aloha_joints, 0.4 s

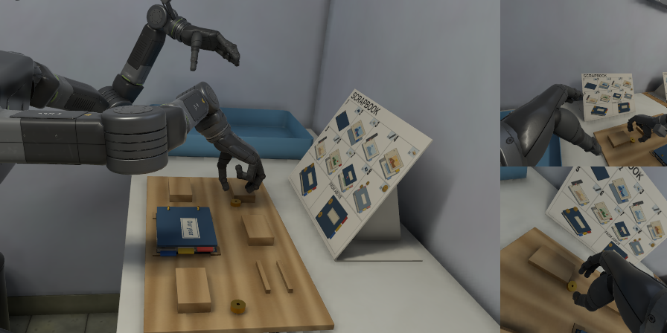R joints 106 20 -94 92 60 -77 77, 589 -18 64, 0 0 -100, 100 1 0, 37, tips 15 20 124, 23 72 125, 6 73 125, -10 40 65, -21 39 59. L joints 65 42 3 101 76 -88 39, 547 282 292, 21 -72 -65, -96 -3 -28, 96, tips 15 12 123, 21 -106 124, 4 -106 125, -13 -107 122, -28 -104 102. Torso joints 183. Base. Camera 405 -1064 521, 18 92 -36, 98 -16 10
[1.129, 0.740, 0.048, 1.765, 1.329, -1.528, 0.675, 1.00, 0.015, 0.012, 0.123, 0.021, -0.106, 0.124, 0.004, -0.106, 0.125, -0.013, -0.107, 0.122, -0.028, -0.104, 0.102, 1.853, 0.350, -1.645, 1.610, 1.054, -1.343, 1.335, 0.39, 0.015, 0.020, 0.124, 0.023, 0.072, 0.125, 0.006, 0.073, 0.125, -0.010, 0.040, 0.065, -0.021, 0.039, 0.059, 0.183, 0.000, 0.000, 0.000]

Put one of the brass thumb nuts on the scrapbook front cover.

[1.129, 0.740, 0.048, 1.765, 1.329, -1.528, 0.675, 1.00, 0.015, 0.012, 0.123, 0.021, -0.106, 0.124, 0.004, -0.106, 0.125, -0.013, -0.107, 0.122, -0.028, -0.104, 0.102, 1.849, 0.349, -1.647, 1.611, 1.049, -1.342, 1.339, 0.44, 0.015, 0.018, 0.124, 0.024, 0.075, 0.125, 0.006, 0.075, 0.125, -0.010, 0.040, 0.066, -0.021, 0.039, 0.059, 0.183, 0.000, 0.000, 0.000]
